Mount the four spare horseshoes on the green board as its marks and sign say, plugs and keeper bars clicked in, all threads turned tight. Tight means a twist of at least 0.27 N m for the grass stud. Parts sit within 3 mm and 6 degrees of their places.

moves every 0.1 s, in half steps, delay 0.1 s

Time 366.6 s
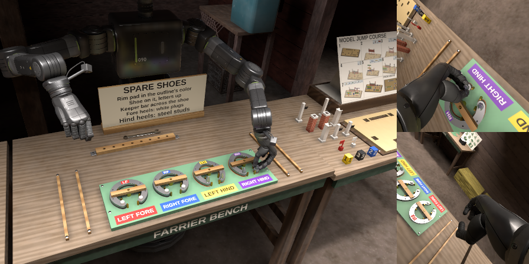C536 R426657444501600500570500428010t517529606i517565608m507543574r490540566l478539559e353630511 L577719496463593494409462486006t515465625i524442626m506445624r490460558l479460553e567659574

L497500493500622500500
L497500495500624500500t500488496i499507498m500503499r499499499e512488511
L495500495498624500500t501487495i499508497l500499499
L495500497498622500500t501486495i498509497m500504499r500499499
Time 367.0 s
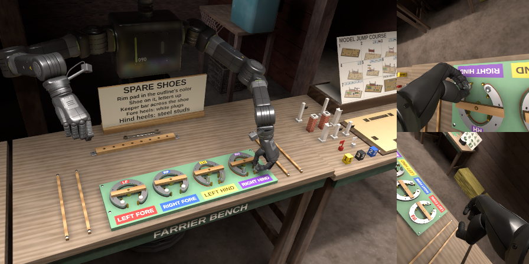C536 R426657444501600500570500428010t517529606i517565608m507543574r490540566l478539559e353630511 L577719496471593524429462559005t515464624i524442626m506446624r490459557l478459552e570658578

L492498498498622500500r500498499
L490498500500622502500
L487500501500622502500
L487500503500624500500
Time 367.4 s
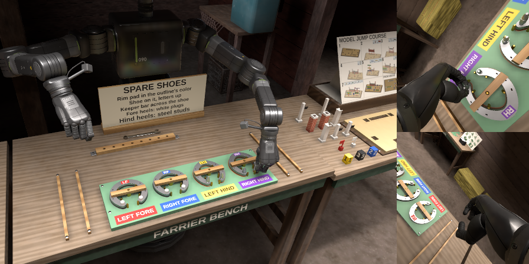C536 R426657445500600500570500428010t517529606i517565608m507543574r490540566l478539559e353630511 L577719495498593537496463593004t515464624i523442626m506447624r490457556l478458551e570657577

L489500504498626500500
L490500506500624500500e474490463
L494500509500622500500t501487496m500500499e474486461
L495500511500622500500t501485495e472486461
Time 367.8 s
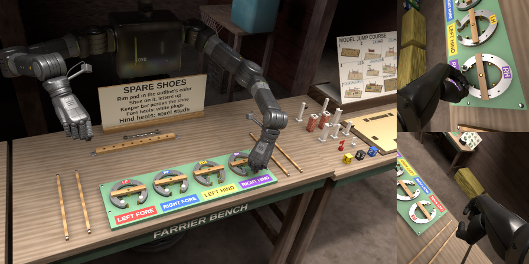C536 R426657444501600500570500428010t517529606i517565608m507543574r490540566l478539559e353630511 L576719495527593526567463564004t514464624i524442626m506448624r490457556l478458551e566656572

L497498512500624500500t501487496
L499498512500624500500t502486495m500501500
L501500513498624500500t502488496i499508497
L503500513498624500500t502491497i499507498m500500501
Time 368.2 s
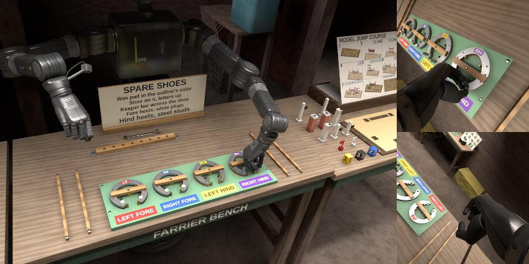C536 R426657444501600500570500428010t517529606i517565608m507543574r490540566l478539559e353630511 L576719496536593497593463492004t513463624i524442626m506446624r490457556l478458551e561654565

L506500512499624498500t502490497
L506500510500622498500t503488496i498508497m500501499
L506500508500598500500t503490497i498508497m501501500e501490496
L505500505500552500500t503488496
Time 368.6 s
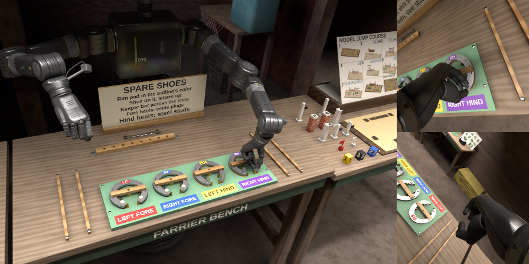C536 R425657444501600500570500428010t517529606i517565608m507543574r490540566l478539559e353630511 L575719496522593470556463426004t514464624i524442626m506446624r490457556l478458551e560653563

L503498503500516500500t503487496i498509497m500502500
Lt502488496i498508497m500501499
Lt502487496i498509497m500502499
Lt502492498i499506498m500501500
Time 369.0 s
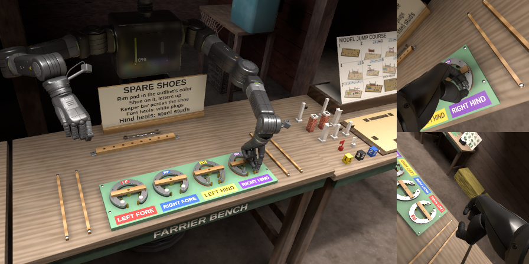C536 R426657444501600500570500428010t517529606i517565608m507543574r490540566l478539559e353631511 L576719496517593467545463419005t514464624i524442626m506446624r490457556l478458551e560652563

L501498502498498500500t501497499i500502499m500501500
L501498502498494500500t500501500i500499500m500499500
L501494502500488500500t500501500i500499500
L500488502500474500500t500502500i500498500m500498500
